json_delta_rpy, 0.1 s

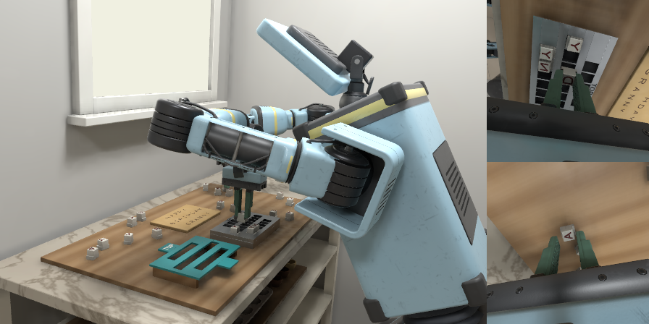R 599 -236 57, 0 1 -100, 7 100 1, 27. L 377 65 80, 0 0 -100, 100 8 0, 17. Base. Camera -176 1075 471, 47 -85 -21, -87 -49 5

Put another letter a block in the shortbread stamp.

{"right": {"position": {"x": 0.5, "y": 0.2, "z": -4.3}}, "left": {"position": {"x": -0.2, "y": -0.1, "z": -4.7}, "grip": 0.11}}
